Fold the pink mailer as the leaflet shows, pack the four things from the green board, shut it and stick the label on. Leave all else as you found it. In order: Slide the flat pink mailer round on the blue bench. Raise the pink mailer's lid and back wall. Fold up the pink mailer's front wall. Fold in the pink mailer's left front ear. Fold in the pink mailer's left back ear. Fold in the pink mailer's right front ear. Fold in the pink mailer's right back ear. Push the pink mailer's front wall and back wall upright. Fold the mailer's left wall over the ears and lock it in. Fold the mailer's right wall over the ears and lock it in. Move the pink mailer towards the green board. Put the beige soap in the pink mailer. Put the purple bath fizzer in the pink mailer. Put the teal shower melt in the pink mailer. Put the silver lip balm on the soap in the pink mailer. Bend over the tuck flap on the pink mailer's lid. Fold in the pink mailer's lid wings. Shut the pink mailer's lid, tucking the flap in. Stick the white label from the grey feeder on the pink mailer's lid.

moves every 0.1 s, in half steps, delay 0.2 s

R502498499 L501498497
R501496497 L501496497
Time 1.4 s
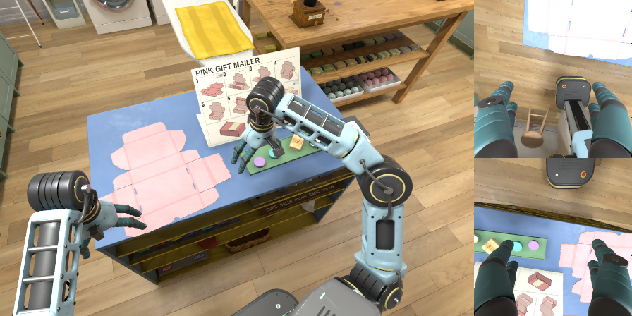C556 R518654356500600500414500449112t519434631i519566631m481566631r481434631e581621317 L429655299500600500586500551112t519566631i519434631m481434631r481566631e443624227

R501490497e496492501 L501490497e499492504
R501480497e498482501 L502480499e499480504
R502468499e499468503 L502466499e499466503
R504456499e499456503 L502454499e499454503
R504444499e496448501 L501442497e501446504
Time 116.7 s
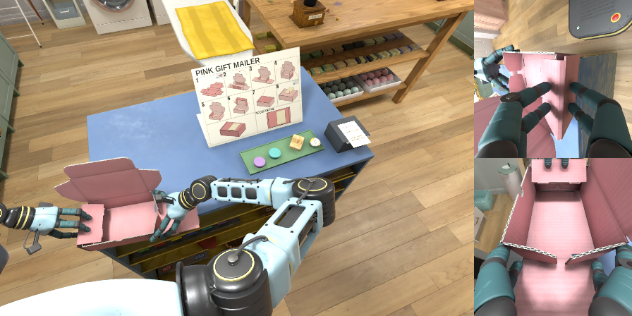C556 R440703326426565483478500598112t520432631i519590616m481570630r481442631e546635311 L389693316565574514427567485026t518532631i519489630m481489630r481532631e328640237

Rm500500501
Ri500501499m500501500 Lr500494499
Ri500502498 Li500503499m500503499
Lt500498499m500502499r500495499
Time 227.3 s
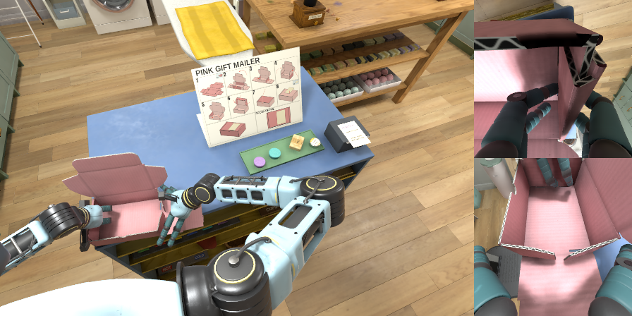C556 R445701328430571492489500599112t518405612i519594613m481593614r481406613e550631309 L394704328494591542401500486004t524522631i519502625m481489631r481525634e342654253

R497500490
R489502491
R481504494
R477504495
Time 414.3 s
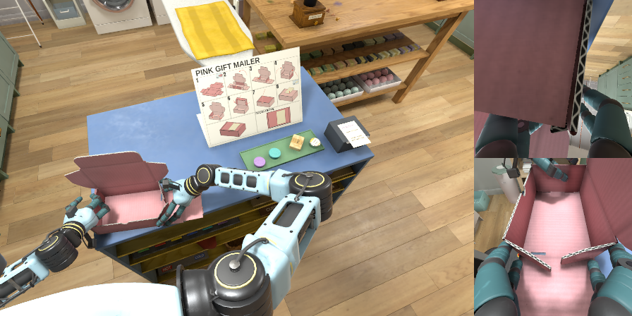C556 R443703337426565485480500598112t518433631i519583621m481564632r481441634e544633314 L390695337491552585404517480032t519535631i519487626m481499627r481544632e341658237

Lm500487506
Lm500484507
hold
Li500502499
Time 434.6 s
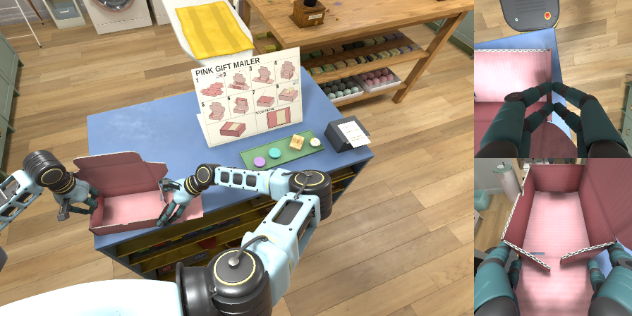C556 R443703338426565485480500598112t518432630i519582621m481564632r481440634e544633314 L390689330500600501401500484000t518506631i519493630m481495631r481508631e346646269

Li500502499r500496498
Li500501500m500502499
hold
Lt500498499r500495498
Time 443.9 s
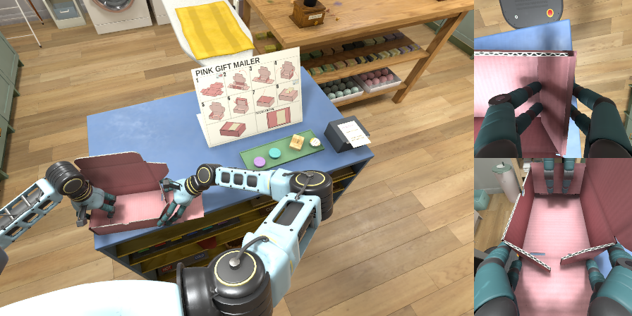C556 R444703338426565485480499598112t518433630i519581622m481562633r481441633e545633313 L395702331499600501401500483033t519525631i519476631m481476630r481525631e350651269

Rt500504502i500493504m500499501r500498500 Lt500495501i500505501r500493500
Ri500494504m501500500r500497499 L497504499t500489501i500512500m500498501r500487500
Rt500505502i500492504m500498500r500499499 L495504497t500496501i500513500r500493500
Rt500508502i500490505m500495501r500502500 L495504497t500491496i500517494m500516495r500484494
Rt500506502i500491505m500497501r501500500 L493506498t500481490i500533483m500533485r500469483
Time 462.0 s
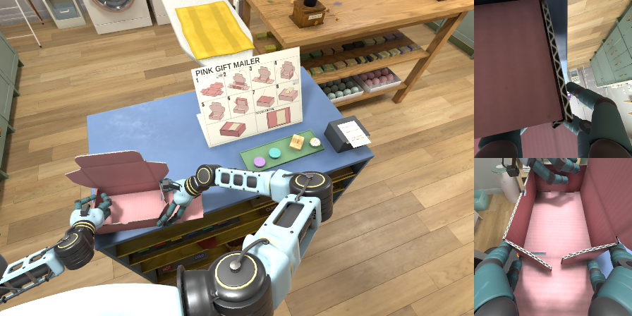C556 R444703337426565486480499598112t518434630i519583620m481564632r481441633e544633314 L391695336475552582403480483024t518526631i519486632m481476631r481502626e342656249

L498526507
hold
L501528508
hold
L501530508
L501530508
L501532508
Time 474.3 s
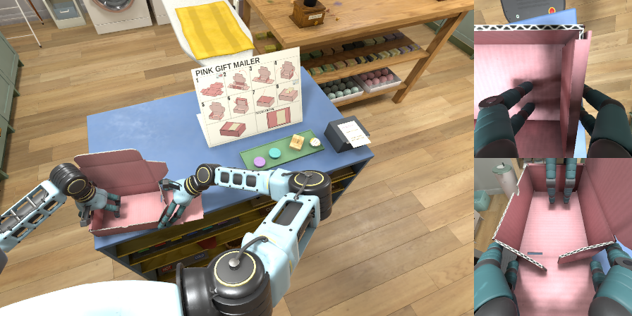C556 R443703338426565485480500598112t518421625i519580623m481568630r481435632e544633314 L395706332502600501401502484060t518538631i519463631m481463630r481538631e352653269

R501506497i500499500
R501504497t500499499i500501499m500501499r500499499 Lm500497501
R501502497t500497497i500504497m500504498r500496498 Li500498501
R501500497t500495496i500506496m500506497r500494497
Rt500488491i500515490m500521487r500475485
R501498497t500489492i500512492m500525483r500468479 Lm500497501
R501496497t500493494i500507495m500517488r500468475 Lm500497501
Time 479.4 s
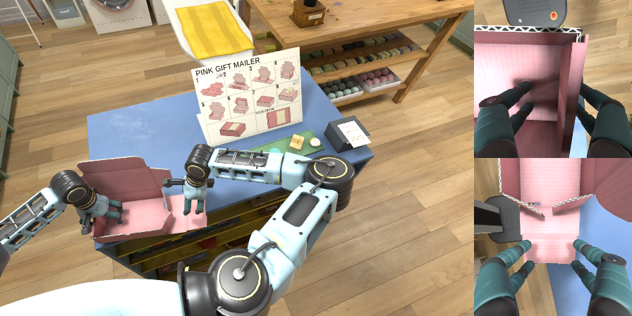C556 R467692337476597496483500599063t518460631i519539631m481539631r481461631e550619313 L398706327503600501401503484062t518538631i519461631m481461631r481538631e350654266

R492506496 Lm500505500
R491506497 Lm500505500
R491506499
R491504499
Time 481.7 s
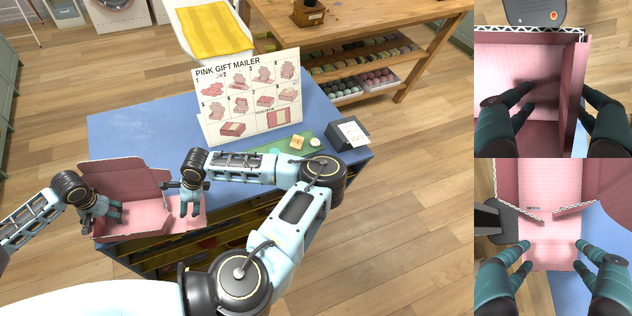C556 R463695336476597496484500599066t518459631i519541631m481540631r481459631e547620315 L399706327502600501401502484060t518538631i519463631m481463631r481538631e351654266

R434514486 Lm500502500
R433510488 Li500505501
R433508488 Lm500501500
R433508488 Li500504501
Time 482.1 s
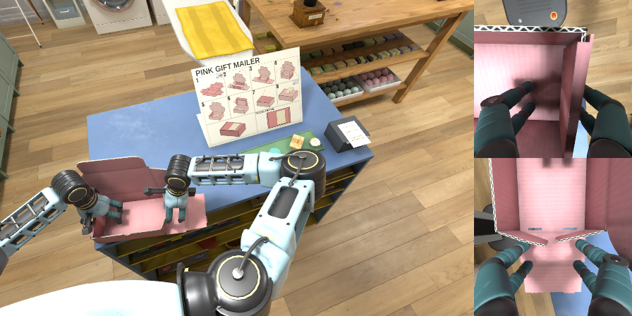C556 R453697333476597497486500599066t518459631i519541631m481540631r481459631e539623321 L399706327502600501401503484059t518538631i519464631m481464631r481538631e351654266

R434506490 Li500503501m500499500
R438504491t501500500
R456502493 Li500502500
R478502497 Lm500498501
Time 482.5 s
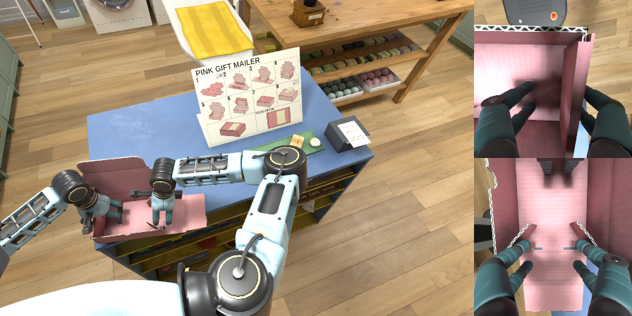C556 R443699331476597497486500599065t518459631i519541631m481540631r481459631e530625325 L399706327503600500401503484058t518538631i519464631m481464631r481538631e351654266

R515500501
R551496507 Li500502501m500498501
R580494512
R597488514e585476464 L497514499
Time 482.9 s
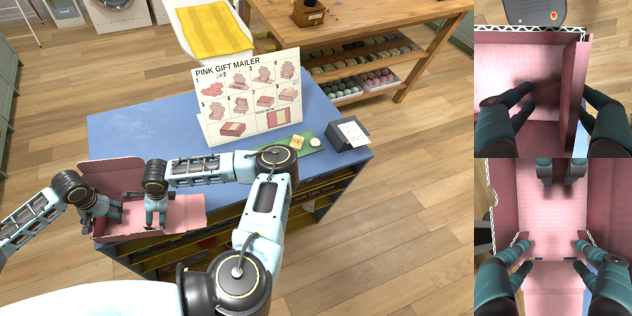C556 R441699331476597497486500599065t519459631i519541631m481540631r481459631e528626325 L399706327503600501401503484060t518538631i519463631m481463631r481538631e351654266

R601478513e589466458 Li500502501m500498501
R595470513
R568474509
Lm500497501
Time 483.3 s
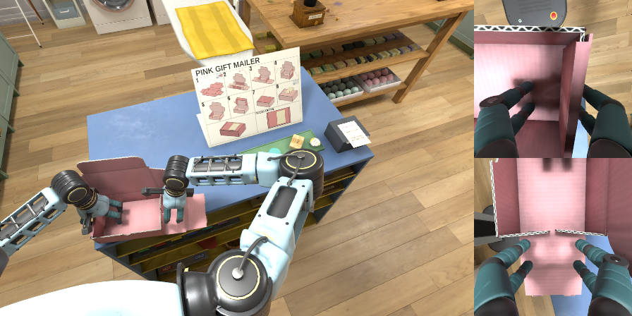C556 R456696333475597497486499599065t519459631i519541631m481540631r481459631e541622319 L399706327502600501401502484060t518538631i519463631m481463631r481538631e351654266

hold
R504498501 Li500501501
Lm500496500
hold
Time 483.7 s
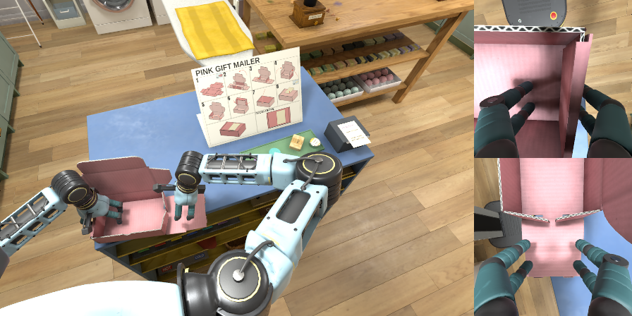C556 R461694334476597497486500599066t519459631i519541631m481540631r481459631e545620317 L399706327502600501401502484060t518538631i519463631m481463631r481538631e351654266

hold
Re504522492
Re507546483
Re505564477 Lm500496501
Re505574471
Re502578468
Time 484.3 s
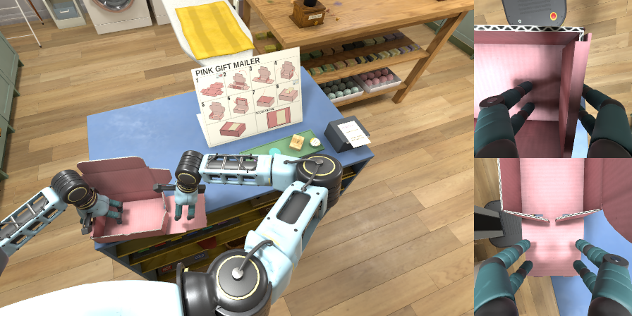C556 R461694334476597497486500599066t519459631i519541631m481540631r481459631e546622316 L398706327502600500401502484060t518538631i519462631m481463631r481538631e351654266

Re497580465 Li500501501
Re492582463
Re486584458 Lm500495501
Re479588454
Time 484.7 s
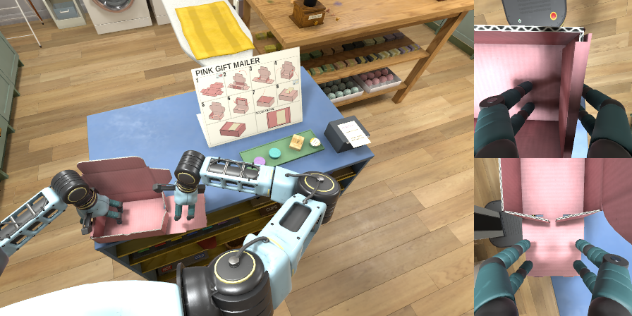C556 R461694334476597496486500599066t519459631i519541631m481540631r481459631e546637310 L398706327502600501401502484060t518538631i519462631m481462631r481538631e351654266

Re471592449
Re460596444
R503502497501502504500t499505500i500495500m500495500r500504500e460594435
R521512474500508525500t499512500i500488500m500488500r500512500e517562398
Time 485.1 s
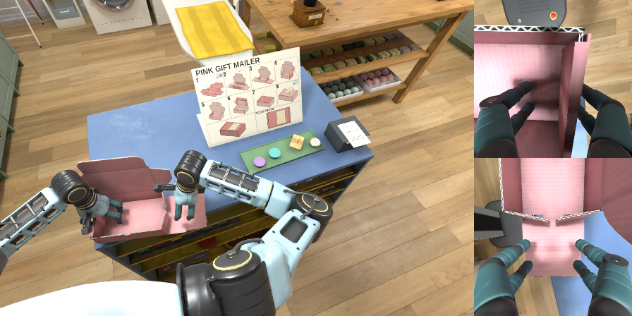C556 R461694334476597496485500599066t519459631i519541631m481540631r481459631e544647305 L398706327502600501401502484060t518538631i519462631m481462631r481538631e351654266

R542520448500514552500t500512500i500488500m500488500 Lm500495500
R559526428500518570500t500511500i500488500m500488500r500512500e641438340
R562526419500518578500t500504499i500494499m500494499r500505499e651384350
R557522418499518580500t500513497i500480495m500480495r500520495e618380352
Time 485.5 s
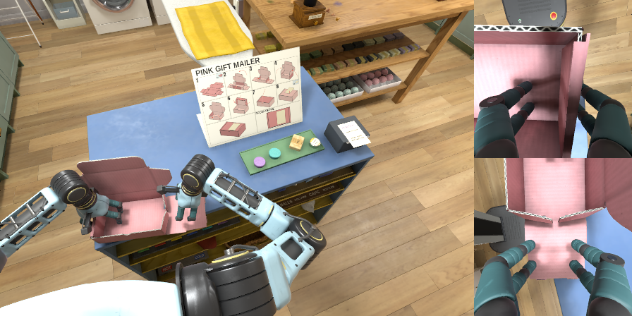C556 R463695331465594497489499599048t518469631i519533631m481532631r481467631e544658291 L398706327503600501401503485061t518538631i519461631m481462631r481538631e351654266

R555522419500520582500t500505499i500494499m500493499r500507499e562426328
R559526424500522582500t500500501i500500501m500501501r500500501e505480309
R564538431500524576500i500507502
R558550441501522567500r500495501
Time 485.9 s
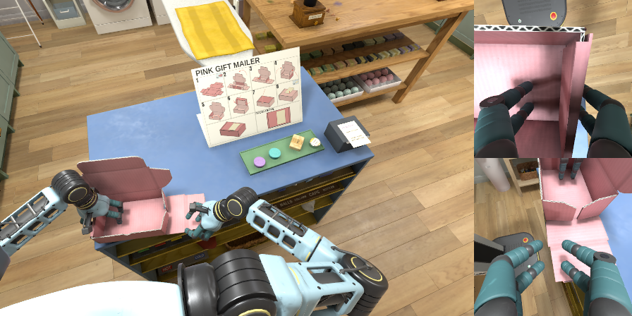C556 R472699316426567501499498600023t519479630i519519629m481518629r481481629e564643259 L399706327502600500401502484060t518538631i519462631m481461631r481538631e351654266

R541566459502518550500 Lm500497501
R522580476502512533500
R508592491 Lm500498501
R499588504501502508500
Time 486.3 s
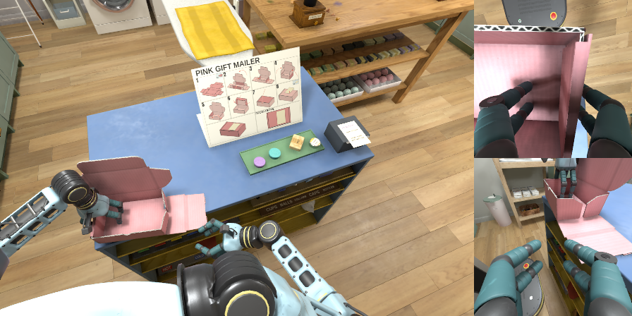C556 R480706308408539510510499599033t519475631i519525631m481525631r481475631e554650239 L398706327502600500401502484060t518538631i519462631m481461631r481538631e351654266

R492562520
R485532532 Lm500499500
R480510542
R480500547 Li500500501
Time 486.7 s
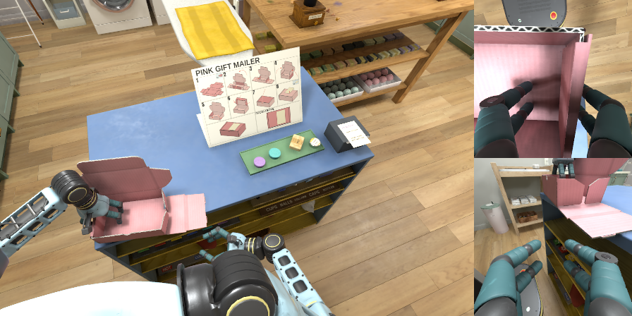C556 R481717308406533512512499599034t519475631i519525631m481525631r481475631e550656241 L399706327502600501401502484060t518538631i519462631m481461631r481538631e351654266

R480496547 Lm500499500
R483484544499500496500
R488458529498500494500
R490430516501498491500e539464510 Lm500500501
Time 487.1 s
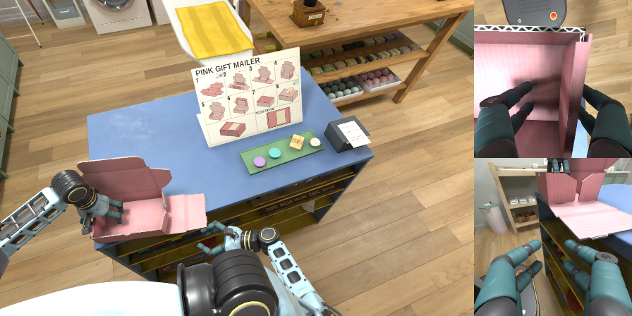C556 R478718314406533511512500599034t519475631i519525631m481525631r481475631e548660246 L399706327502600500401502484060t518538631i519462631m481461631r481538631e351654266

R489414506505494490500
R485414507513488487500
R482428514523478488500 Lm500501500
R476442525532472488500
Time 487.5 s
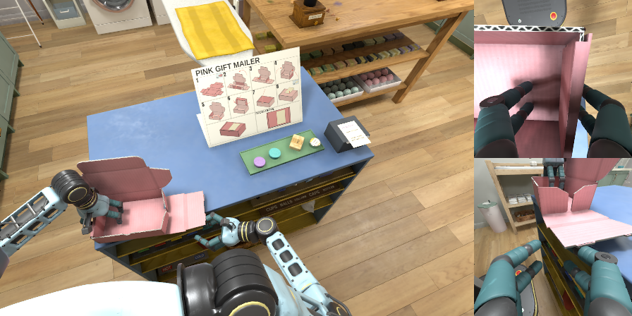C556 R476710318408537511511499599033t519475631i519525631m481525631r481475631e552656249 L399706327502600500401502484060t518538631i519462631m481461631r481538631e351654266

R473454532539468489500i500501501
R470462537541468491500 Li500499501
R467466540541468491500i500503501
R466470543541466491500
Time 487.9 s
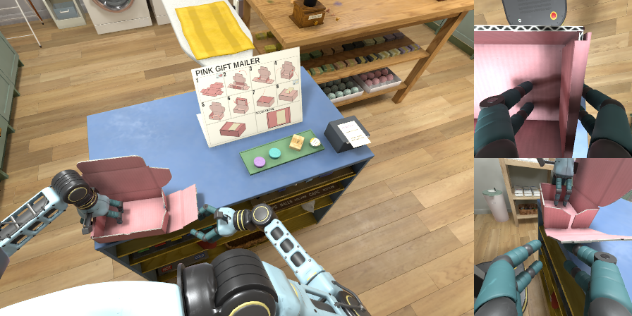C556 R473700321410542505498485599032t519475631i519523630m481525631r481475631e557653254 L399706327502600501401502484060t518538631i519462631m481461631r481538631e351654266

R461472542541466491500i500503501
R461474542541466491500 Lm500501500
R459476541540466493500i500503501
R457478537540466493500i500503500
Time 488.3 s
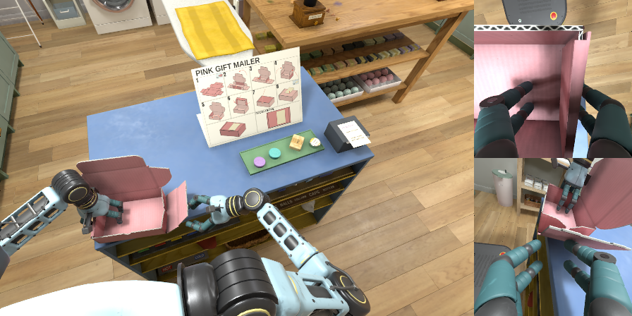C556 R468696327411546498479464591032t519475631i519524631m481525631r481475631e556655264 L399706327502600500401502484060t518538631i519462631m481461631r481538631e351654266

R456482531540464493500
R455484523540464493500i500503500
R454486515540464493500 Lm500502501
R456488508541466495500 Li500498501
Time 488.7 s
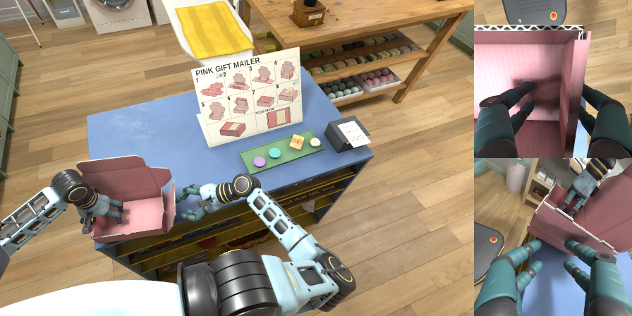C556 R462692333414551493462447576033t519475631i519525631m481525631r481475631e552657274 L399706327502600500401502484060t518538631i519462631m481461631r481538631e351654266

R457490504542468495500
R460492500544470494500
R466492499544470492500
R472492499544470492500
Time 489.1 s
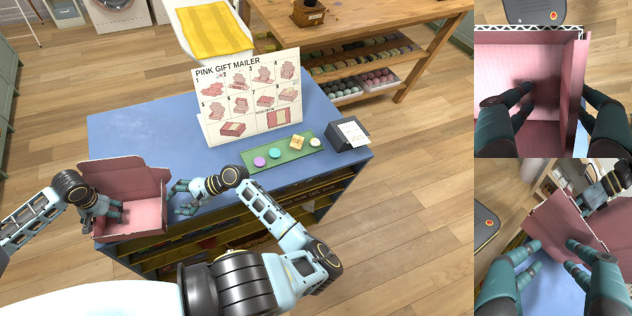C556 R455690335418556488447433551035t519475631i519526631m481525631r481475631e547659283 L399706327502600501401502484060t518538631i519462631m481461631r481538631e351654266

R479490501543468490500i500501500
R481490500541468491500i500500501
R481492500541468489500i500499500
R479494499540468487500
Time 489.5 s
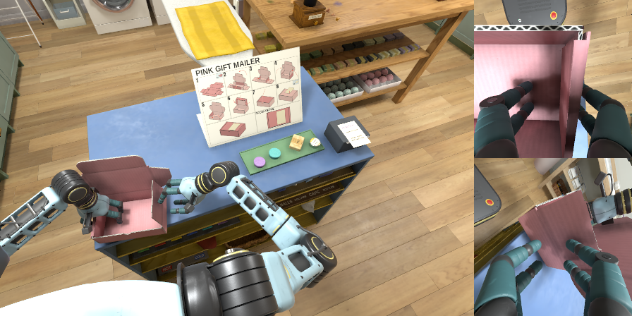C556 R451690335422561489438427529035t519475631i519526631m481525631r481475631e546659285 L399706327502600501401502484060t518538631i519462631m481461631r481538631e351654266

R476494497537468484500 Lm500503500
R472496497530472477500
R467502496523480467500i500502501
R467508494515490457500 Li500497501
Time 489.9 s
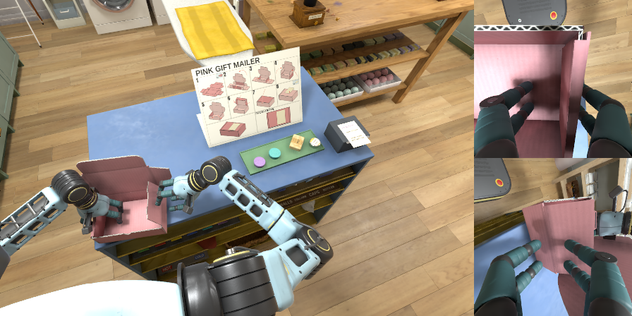C556 R449689335428568490431428502033t519475631i519524631m481525631r481475631e544659290 L399706327502600501401502484060t518538631i519462631m481462631r481538631e351654266

R469514495513498449500
R473518494512502448500i500503501
R478522497519504449500m500501500
R484522497525504454500
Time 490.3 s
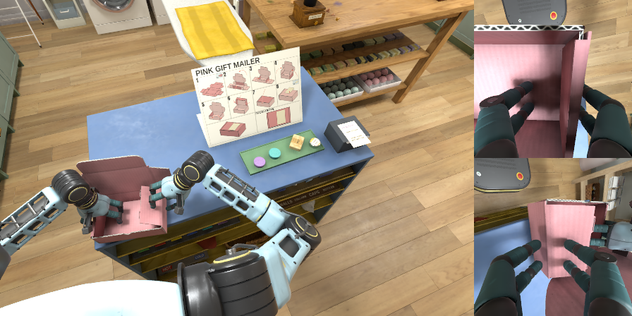C556 R444690334446584492417445487033t519475631i519524631m481524631r481475631e535659300 L399706327502600501401502484060t518538631i519463631m481462631r481538631e351654266

R491520497531504458500e461494534 Li500497501
R494516496527504462500
R495508491516504459500
R494502487501504458500
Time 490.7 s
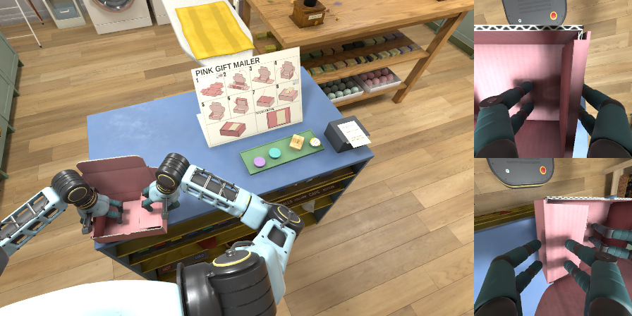C556 R442693334468595504406469484034t519475631i519525631m481525631r481475631e529658305 L399706327502600501401502484060t518538631i519462631m481461631r481538631e351654266

R490498482488504456500
R489502480482502459500e425486539
R491510484484502470500e447482532 Lm500504501
R497522490e473484521
